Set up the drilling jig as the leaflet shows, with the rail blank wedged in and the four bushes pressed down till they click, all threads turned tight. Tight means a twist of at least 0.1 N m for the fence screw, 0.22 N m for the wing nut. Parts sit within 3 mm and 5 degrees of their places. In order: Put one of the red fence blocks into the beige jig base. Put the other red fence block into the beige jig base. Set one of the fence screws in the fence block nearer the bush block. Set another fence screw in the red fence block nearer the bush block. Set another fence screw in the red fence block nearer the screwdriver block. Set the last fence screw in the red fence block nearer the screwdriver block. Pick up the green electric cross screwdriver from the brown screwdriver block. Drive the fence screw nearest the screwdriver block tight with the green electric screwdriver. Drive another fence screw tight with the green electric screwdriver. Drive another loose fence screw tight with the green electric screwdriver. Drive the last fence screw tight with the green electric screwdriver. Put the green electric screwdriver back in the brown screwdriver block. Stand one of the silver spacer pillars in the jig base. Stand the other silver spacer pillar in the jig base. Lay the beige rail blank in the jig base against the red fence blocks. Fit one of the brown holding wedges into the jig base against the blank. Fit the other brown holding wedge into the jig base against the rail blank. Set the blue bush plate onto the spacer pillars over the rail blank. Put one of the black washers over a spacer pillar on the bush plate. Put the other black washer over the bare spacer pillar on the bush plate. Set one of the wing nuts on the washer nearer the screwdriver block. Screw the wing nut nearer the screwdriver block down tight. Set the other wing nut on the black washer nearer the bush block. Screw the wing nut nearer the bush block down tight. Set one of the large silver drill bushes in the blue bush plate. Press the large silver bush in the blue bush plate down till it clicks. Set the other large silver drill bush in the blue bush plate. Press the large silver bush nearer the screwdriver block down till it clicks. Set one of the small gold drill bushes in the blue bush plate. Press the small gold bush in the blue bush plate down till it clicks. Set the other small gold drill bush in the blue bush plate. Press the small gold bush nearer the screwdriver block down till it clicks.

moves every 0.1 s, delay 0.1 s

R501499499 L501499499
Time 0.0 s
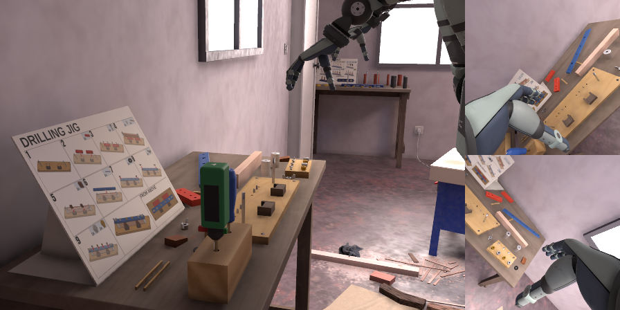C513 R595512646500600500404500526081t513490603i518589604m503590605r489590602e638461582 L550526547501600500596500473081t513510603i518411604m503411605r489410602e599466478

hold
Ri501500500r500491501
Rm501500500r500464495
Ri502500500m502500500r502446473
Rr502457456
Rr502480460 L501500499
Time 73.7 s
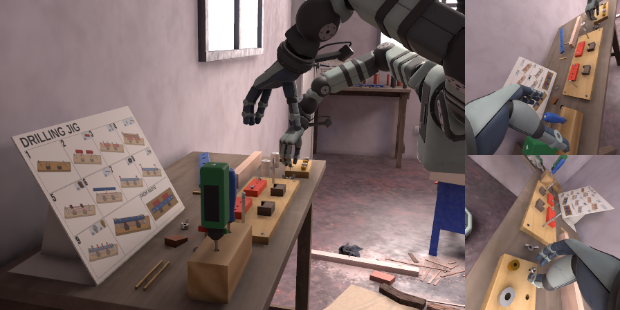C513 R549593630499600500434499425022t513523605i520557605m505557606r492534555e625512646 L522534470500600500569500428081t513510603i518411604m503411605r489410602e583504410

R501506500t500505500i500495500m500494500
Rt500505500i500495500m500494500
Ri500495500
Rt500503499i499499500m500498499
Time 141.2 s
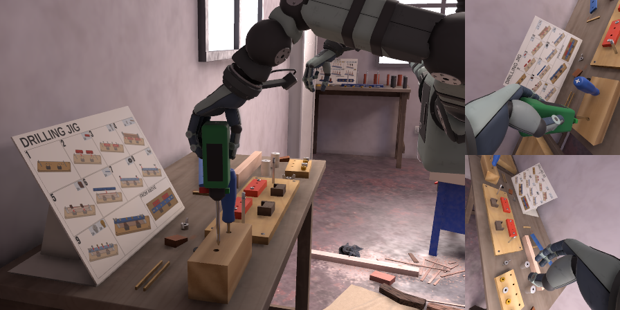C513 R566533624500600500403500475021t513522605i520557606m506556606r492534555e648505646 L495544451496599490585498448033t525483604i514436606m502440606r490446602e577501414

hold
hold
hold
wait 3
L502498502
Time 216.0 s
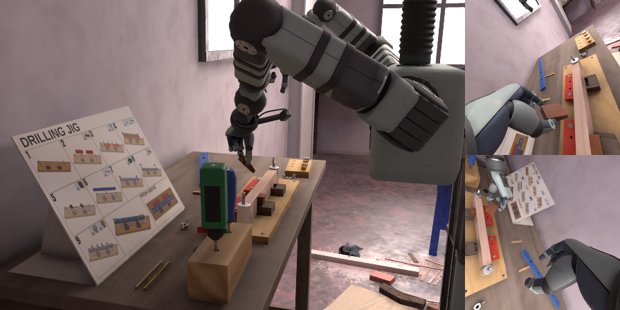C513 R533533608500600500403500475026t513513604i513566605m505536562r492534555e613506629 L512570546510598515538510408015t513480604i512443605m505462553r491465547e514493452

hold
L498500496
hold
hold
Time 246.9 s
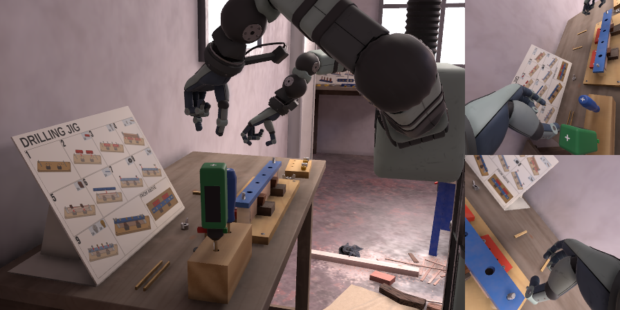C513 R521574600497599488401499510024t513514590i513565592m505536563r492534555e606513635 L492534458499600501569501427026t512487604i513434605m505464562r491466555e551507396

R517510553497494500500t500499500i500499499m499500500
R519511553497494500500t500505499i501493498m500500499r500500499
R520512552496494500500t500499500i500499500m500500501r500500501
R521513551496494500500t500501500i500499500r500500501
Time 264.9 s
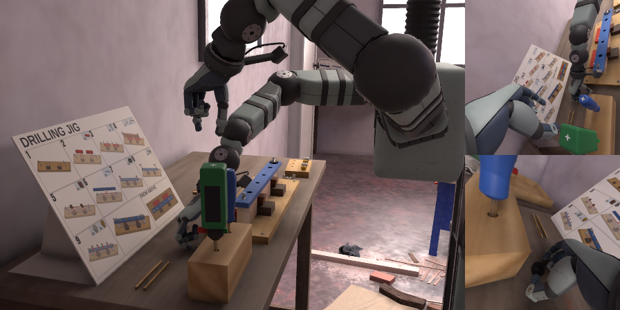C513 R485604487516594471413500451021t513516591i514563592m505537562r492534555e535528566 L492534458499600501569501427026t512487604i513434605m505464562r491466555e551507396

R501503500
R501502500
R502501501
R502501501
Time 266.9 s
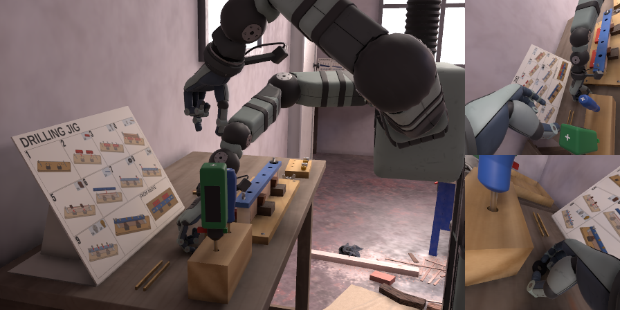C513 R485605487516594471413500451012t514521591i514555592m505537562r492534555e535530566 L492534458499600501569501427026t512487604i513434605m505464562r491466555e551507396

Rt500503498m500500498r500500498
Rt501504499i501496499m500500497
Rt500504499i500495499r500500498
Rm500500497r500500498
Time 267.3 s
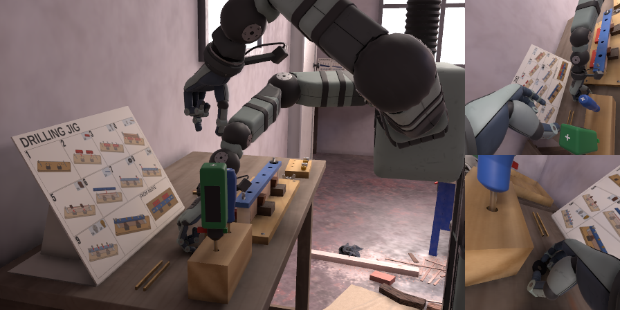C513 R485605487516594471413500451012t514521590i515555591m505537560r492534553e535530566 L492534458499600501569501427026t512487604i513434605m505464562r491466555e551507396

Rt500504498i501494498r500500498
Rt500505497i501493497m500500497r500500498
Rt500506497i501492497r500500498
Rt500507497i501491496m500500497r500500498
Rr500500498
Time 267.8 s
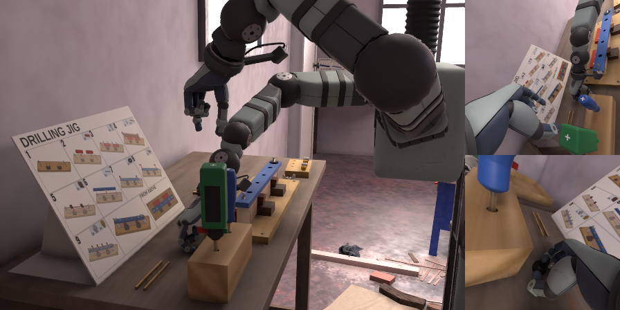C513 R485605487516594471413500451011t514521591i514555592m505537556r492534550e535530566 L492534458499600501569501427026t512487604i513434605m505464562r491466555e551507396

Rm500500498r500501498
Rm500501498
R502499501
hold
R501498501i501492497r499501499
Rt500504498i501495498
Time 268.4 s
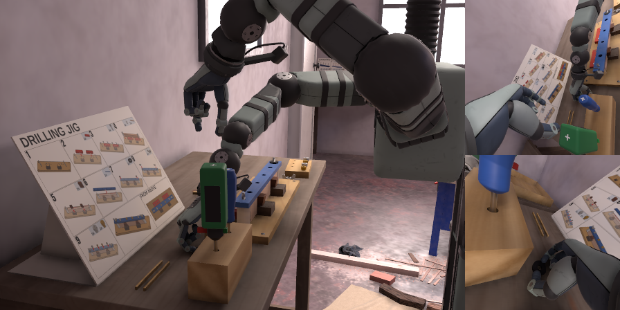C513 R485605487516594471413500451012t514521591i514555592m505538553r492535548e535529566 L492534458500600501569501427026t512487604i513434605m505464562r491466555e551507396

R501498500t500503498
R501498500m500500501r500500501
hold
Rm500500502
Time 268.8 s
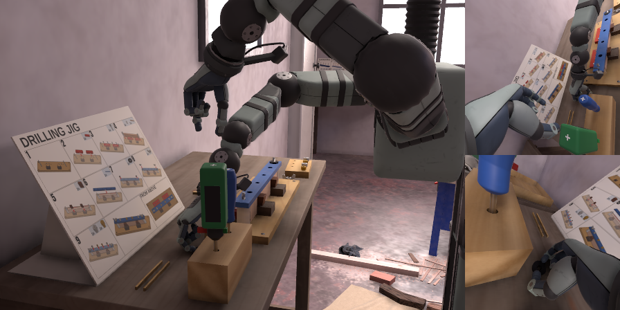C513 R485605487516594471413500451012t515522591i515555592m505538553r491536547e535529566 L492534458499600501569501427026t512487604i513434605m505464562r491466555e551507396

hold
hold
R498494505499501500500
R494488510499503500500
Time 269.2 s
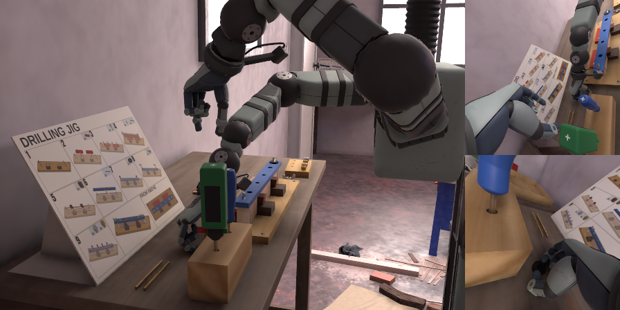C513 R485605487516594471413500451012t515522591i515555592m505538555r491536548e535529566 L492534458499600501569501427026t512487604i513434605m505464562r491466555e551507396

R491483520500506500500
R490479530500509500500
R497474538500512500500
R507469541500513500500
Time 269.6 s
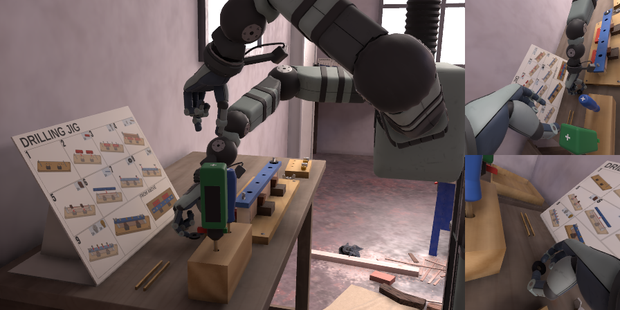C513 R481598495514594469409500459012t515522591i515555592m505538555r491536548e536524572 L492534458500600501569501427026t512487604i513434605m505464562r491466555e551507396

R518466539500514500500
R526467535500514500500e515475535
R534470527500513500500t500504498i501494498m500500499e516477529
R541474520501513499500t500505497i501493497r500500499e515476520
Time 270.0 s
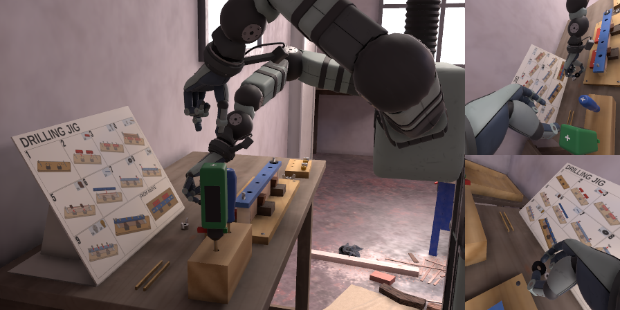C513 R487585511507594466402499479012t515522591i515555592m505538555r491536548e542513588 L492534458500600501569501427026t512487604i513434605m505464562r491466555e551507396

R542482507501512499500
R539491495500510499500t500506497i501492496m500500499
R529500491500507499500
R517506493500504500500t499503498i501495498m500500499
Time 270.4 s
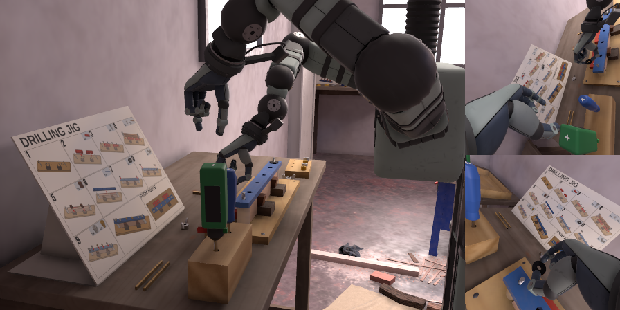C513 R504577515501594466400500496012t515522591i514555592m505538554r491536547e546504591 L493534458499600501569501427026t512487604i513434605m505464562r491466555e551507396

R508506497500502500500t499502498
Rm500500501r500500501
hold
R502499500
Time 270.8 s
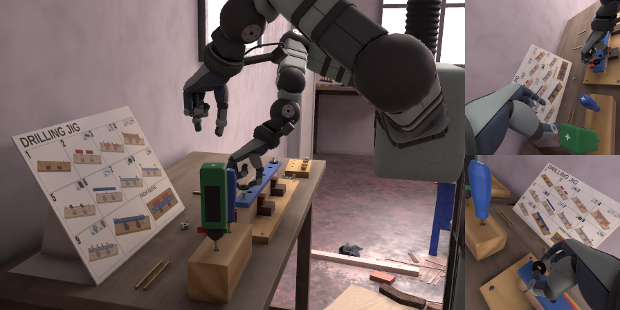C513 R508579513500594466400500501012t515522591i515555592m505538553r491536547e545503588 L492534458500600501569501427026t512487604i513434605m505464562r491466555e551507396

hold
hold
hold
hold
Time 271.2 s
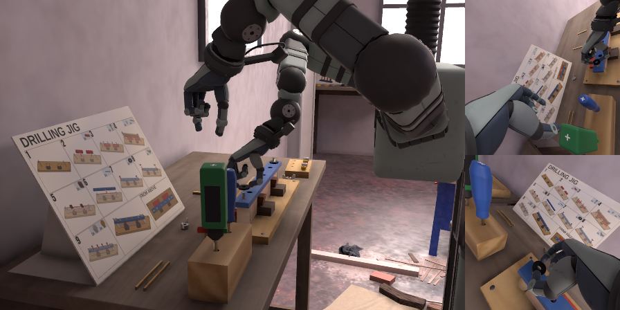C513 R508579513500594466400500501012t515522591i515555592m505538554r491536548e545503588 L492534458499600501569501427026t512487604i513434605m505464562r491466555e551507396

R501500501499500501500
R501503501496500504500
R501504501494500505500
hold
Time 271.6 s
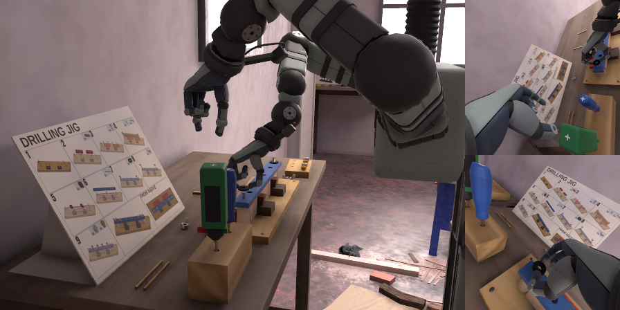C513 R508580512497593462400497500012t515522591i515555592m505538554r491536548e545504589 L492534458499600501569501427026t512487604i513434605m505464562r491466555e551507396

R501501501
R502502500
R502504499
R501505500
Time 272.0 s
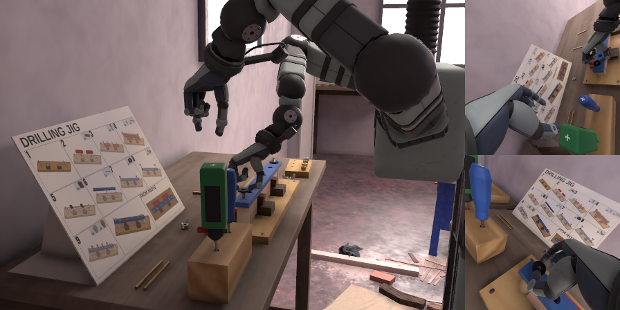C513 R508581512495592461400495501012t515522591i515555592m505538554r491536548e545506591 L492534458500600501569501427026t512487604i513434605m505464562r491466555e551507396

R501506501
R501505501
R501505501
R501505501
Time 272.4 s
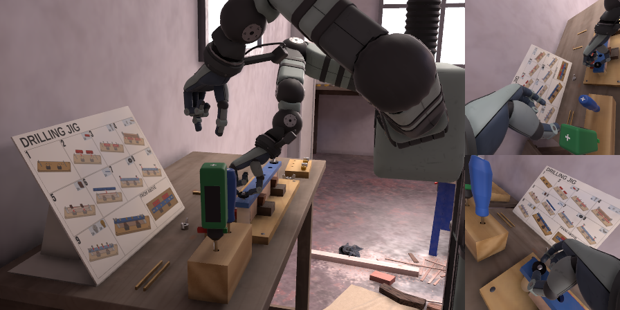C513 R508583512495592461400495501012t515522591i515555592m505538554r491536548e544508590 L492534458499600501569501427026t512487604i513434605m505464562r491466555e551507396

R501504501
hold
R502500500
hold
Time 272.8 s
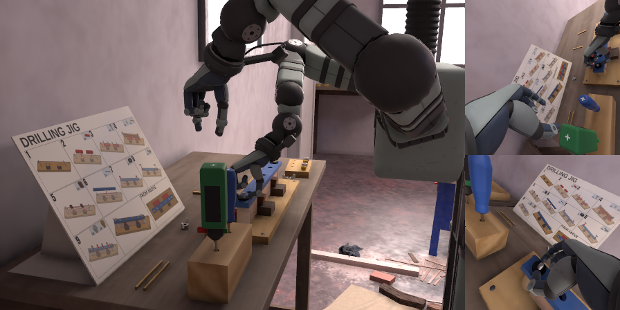C513 R508585513495592461400495501012t515522591i515555592m505538554r491536548e543509590 L492534458499600501569501427026t512487604i513434605m505464562r491466555e551507396

hold
R501499501
hold
Rt500501499i501497498
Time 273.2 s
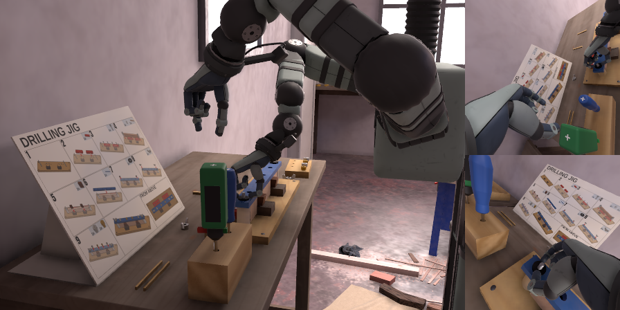C513 R508585512495592461400495501012t515522591i515555592m505538554r491536548e543509590 L492534458499600501569501427026t512487604i513434605m505464562r491466555e551507396

Rt500501500i500499500
Rt500499500i500501500
hold
Rt500498500i500502500
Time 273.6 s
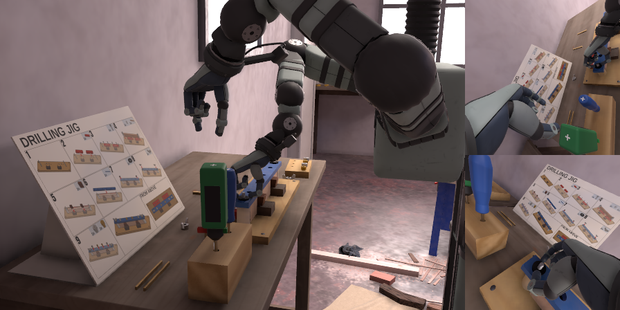C513 R508585512495592461400495501012t515522591i515555592m505538554r491536548e543509590 L492534458499600501569501427026t512487604i513434605m505464562r491466555e551507396

Rt499496500i499505500m500499503r500499503
Rt499493501i499508500m500500505r500499504
Rt499494500i499507499m500500505r500499505
Rt499497500m500500505r500499504
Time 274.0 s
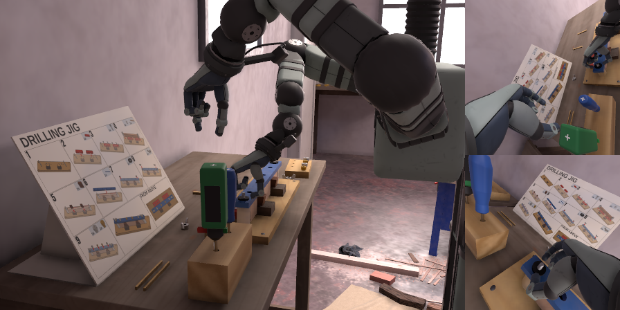C513 R508585512495592461400495501021t514516591i514562592m505537558r491535551e543509590 L492534458499600501569501427026t512487604i513434605m505464562r491466555e551507396

Rt500500499r500499503
hold
Rm500500501
R501496501
R501488501
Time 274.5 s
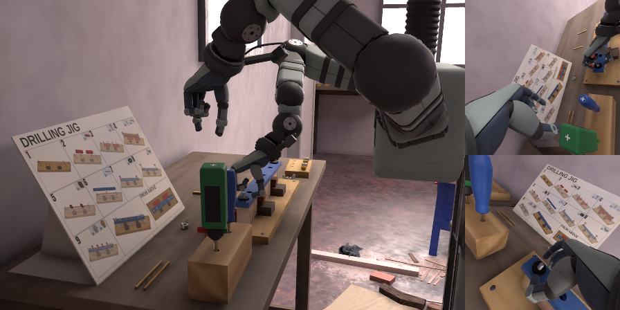C513 R508585512495592461400495501023t514515590i514564591m505537562r491534555e543509590 L492534458499600501569501427026t512487604i513434605m505464562r491466555e551507396

R501485500e503493502
R502490500
hold
hold
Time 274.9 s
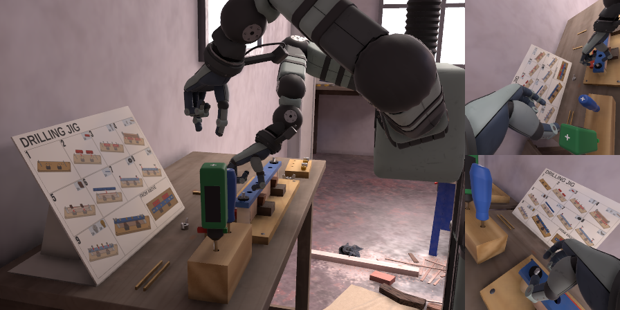C513 R508580512495592461400495501023t514515590i514564591m505537562r491534555e544507591 L492534458499600501569501427026t512487604i513434605m505464562r491466555e551507396

R501500501
R502497504 L500500505
R504490512501499500500 L498504514500501500500t500495500i500505500m500500499
R507482523503498500500 L494509525500502500500t500500501i499501500m500499500
R510478534504498500500 L491517534500502500500t500497500i500503500
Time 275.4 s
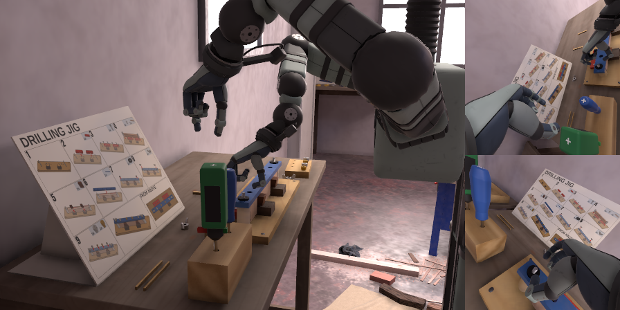C513 R508579514496592461400495500023t514515590i514564591m505537562r491534555e546505593 L492535460500600501568501427025t512487604i513434605m505464562r491466555e550506397

R512476540504497500500 L489525540500503501500t500501500i500499500
R513476544505497500500e533489539 L489530543500503501500
R513476545506497499500 L488532543500503500500
R513476545506496499500 L488534542500503500500m500501500
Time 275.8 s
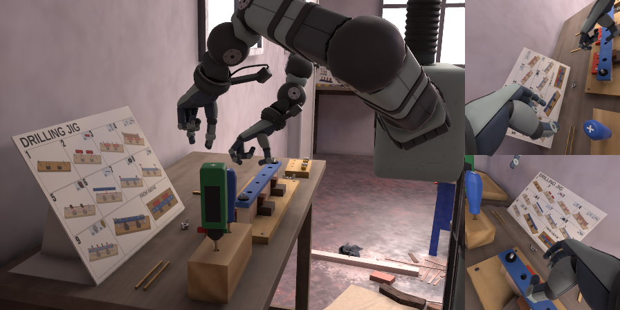C513 R513569531497594467400495496023t514515590i514564591m505537562r491534555e558498607 L487545477500600501565501424024t512485604i513436605m505463562r491466555e543501404

R513477545506496500500 L488535541500503501500
R513477546505497500500 L488535540500503501500
R513477546505497500500 L489537539500503501500
R514478546506496500500e542510524 L489539538500503501500e470511534
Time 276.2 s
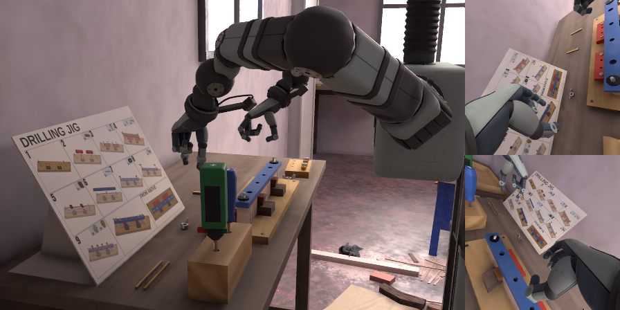C513 R518559551499597475401497491023t514515590i514564591m505537562r491534555e578496622 L482561495500600500561500421024t512486604i513435605m505464562r491466555e530498416

R514478545506496500500 L489540536500503500500e471516533
R513478545506497500500 L490542533500504500500
R512478545506497500500 L492542529
R513478546506497500500 L494541522501503501500
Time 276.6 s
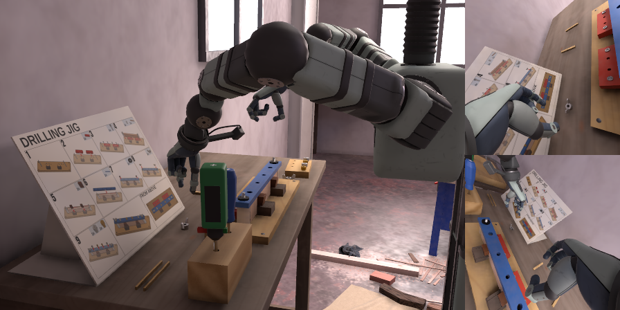C513 R524550571500599483401497485023t514515590i514564591m505537562r491534555e596501631 L477578511501600500557499418024t512486604i513435605m505464562r491466555e518504431

R513479546506497500500 L496536515501503501500
R513479545506497500500 L498528507
R513480545506497501500 L500518502
R513481543506497501500 L501508499500501500500
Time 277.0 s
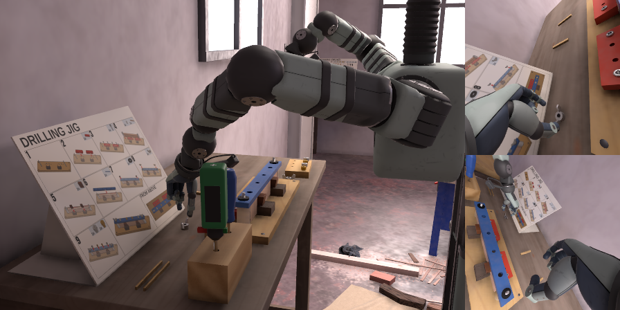C513 R530541592500600491402499480023t514515590i514564591m505537562r491534555e609506634 L475594518500600500555500416024t512486604i513435605m505464562r491466555e512512440

R512485539506497500500 L501501499
R510490532505497500500
R507495523
R504498511
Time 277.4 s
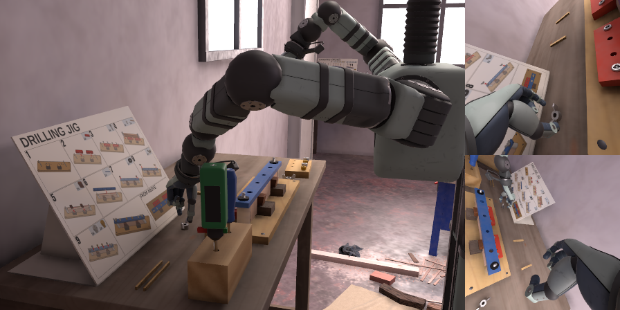C513 R535534609500600498403499476023t514515590i514564591m505537562r491534555e615509634 L475596519500600500554500416024t512486604i513435605m505464562r491466555e512513440

R502499502501500500500
hold
hold
hold
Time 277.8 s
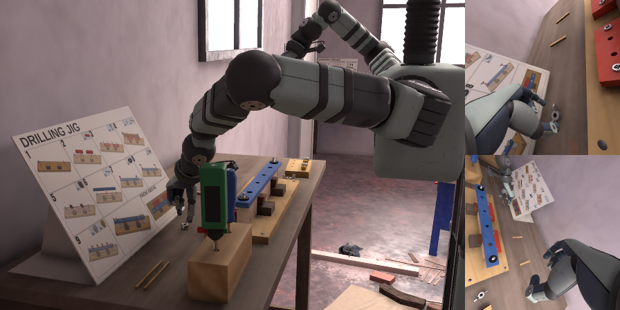C513 R536534612500600499403500475023t514515590i514564591m505537562r491534555e615510635 L475596519500600500554500416024t512486604i513435605m505464562r491466555e512513440

R500499498
R500499497
R500499497
hold
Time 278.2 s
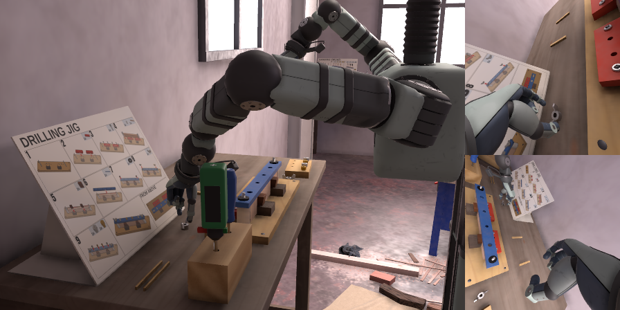C513 R536534612500600499403500475023t514515590i514564591m505537562r491534555e615510634 L475596519500600500554500416024t512486604i513435605m505464562r491466555e512513440

hold
L501506499t500499500i500501500
L501513499t500496500i500504500
L501514498t500495500i500505500
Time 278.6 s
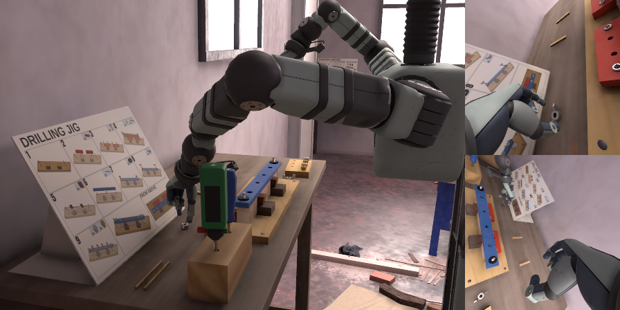C513 R536534612500600499403500475023t514515590i514564591m505537562r491534555e615509634 L475597519500600500554500416024t512486604i513435605m505464562r491466555e511514440

L500510498t500495500i500505500
L501506499t500496500i500505500
Lt500496500i500505500
L501499499t500496500i500505500
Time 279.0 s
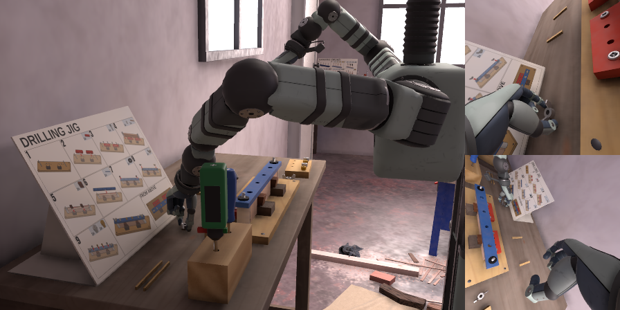C513 R536534612500600499403500475023t514515590i514564591m505537562r491534555e615509634 L475602518500600500554500416016t513481604i513440605m505464562r491466555e511516441

Lt500496500i500505500
Lt500496500i500506500
Lt500496500i500506500
Lt500495500i501506500
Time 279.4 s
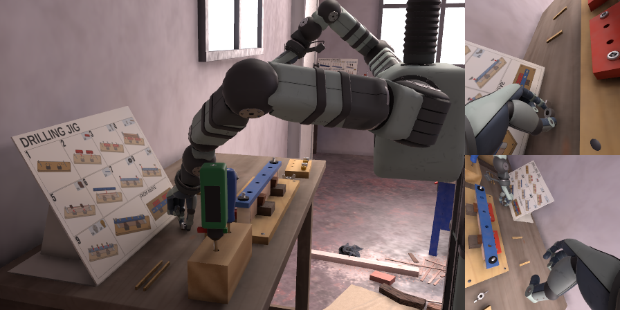C513 R536534612500600499403500475023t514515590i514564591m505537562r491534555e615509634 L475602518500600500554500416008t513476605i513447606m505464562r491466555e511516441

Lt500497499i500504499
Lt500492498i501508497m500500498r500500499
Lt501488496i502512495m500500497r500500497
Lt501486496i502512495
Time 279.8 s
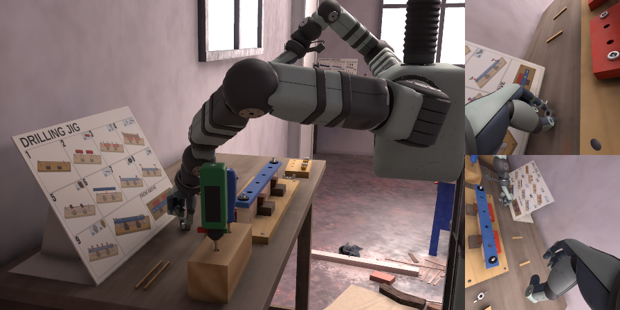C513 R536534612500600499403500475023t514515590i514564591m505537562r491534555e615509634 L475602518500600500554500416006t513476605i513449606m505464562r491466555e511516441

Lt501485496i502513496m500500497
L500493500500498501500m500500497r500500498
L500482501500496501500r500500498e501494500
L499469502500494500500t502487496i503514495m500500497r500500498
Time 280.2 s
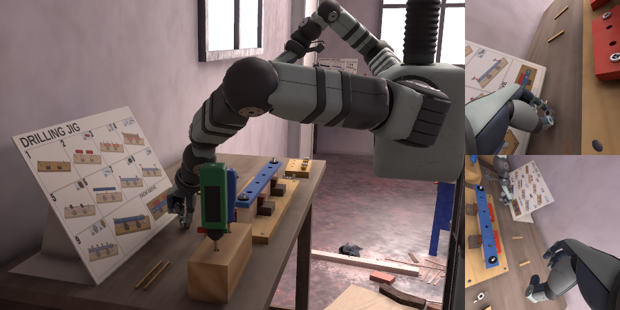C513 R536534612500600499403500475023t514515590i514564591m505537562r491534555e615509634 L475601518500600500555500416005t512474605i513449606m505464558r491466552e511516441

L498460502500491500500
L498454504500490500500m500500497r500499498
L498453504500489500500
L498458504500490500500
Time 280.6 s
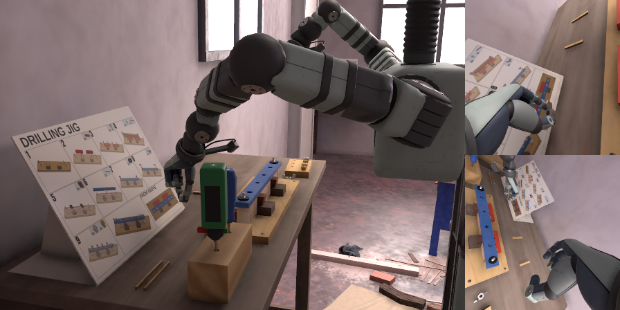C513 R536534612500600499403500475023t514515590i514564591m505537562r491534555e615509634 L474583520500600500566500425005t512474605i515450606m505464555r491465549e513507441

L498466502500492500500m500499499r500499498e505485505
L498477501500495500500e503491503
hold
L500498499500499500500
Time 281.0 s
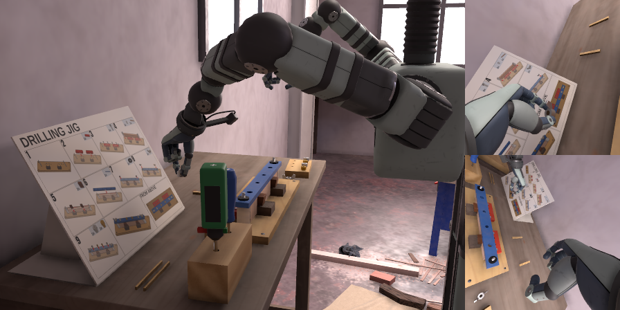C513 R536534612500600499403500475023t514515590i514564591m505537562r491534555e615509634 L473570521500600500573500432005t512474605i515450606m505463553r491464547e516499443

hold
L501499499
Lt503487496m500499499 B496500500
B485500500
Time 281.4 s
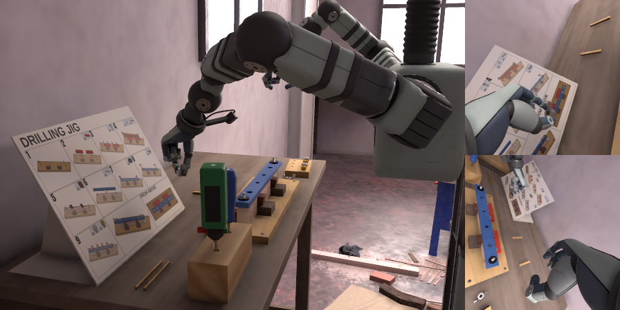C513 R536534612500600499403500475023t514515590i514564591m505537562r491534555e615509634 L473571521500600500574500433006t512474605i515450606m505463553r491464547e516499443

B470500500
B457500500
B447501500
B443501500
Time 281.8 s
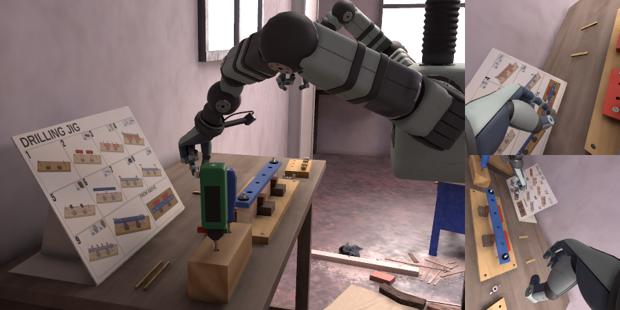C513 R549534608500600499403500475023t514515590i514564591m505537562r491534555e626510631 L486571518500600500574500433006t514474605i515450606m505462552r491464547e527498440

B446500500
B454500500
B466500500
B481500500
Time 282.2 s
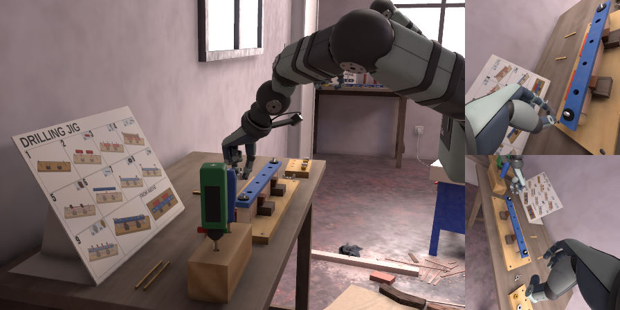C513 R572534602499600500403499475023t514515590i514564591m505537562r491534555e648509625 L509570511500600500574500432006t514474605i515450606m505462552r491464547e549499434

hold
hold
hold
hold
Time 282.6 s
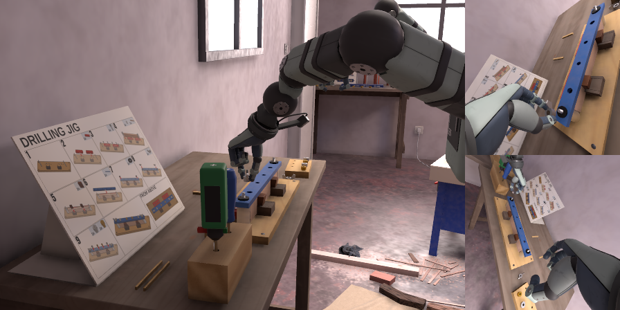C513 R573534601500600499403500475023t514515590i514564591m505537562r491534555e653509624 L510571511500600500574500432006t514474605i515450606m505462552r491464547e553499433

Lt503486496i500513495
hold
hold
hold
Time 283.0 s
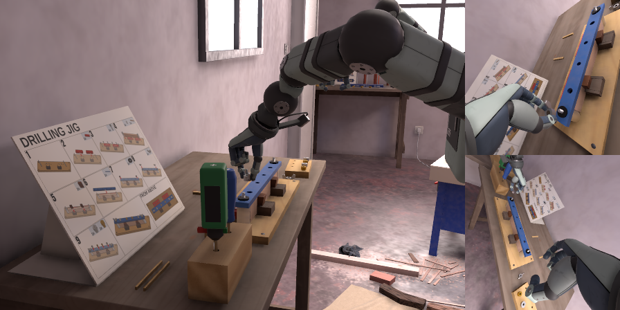C513 R574534601499600499403499475023t514515590i514564591m505537562r491534555e653509624 L511570511500600500574500433006t516474605i513450606m505462552r491464547e553499433

hold
Lt499486495
L501499499500499500500
L500501501500496500500
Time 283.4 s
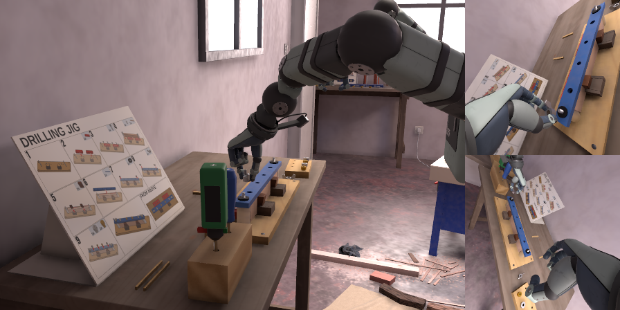C513 R573534601500600499403500475023t514515590i514564591m505537562r491534555e653509624 L510571511500600500574500433006t516474605i513450606m505462552r491464547e553499433

L499504503500492500500
L498507504500489500500
L497508504500489500500
L498508503501489500500
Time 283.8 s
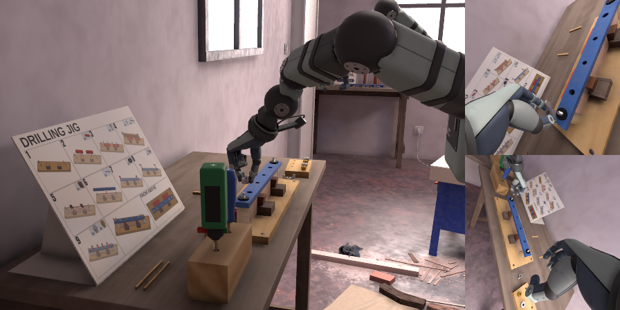C513 R574534601500600499403500475023t514515590i514564591m505537562r491534555e653509624 L510573512500600500582500442006t515474604i513449606m505462552r491464547e552499437

L499507502500491500500t499487496
L499506501500494501500
L500505499
L501503499500499500500
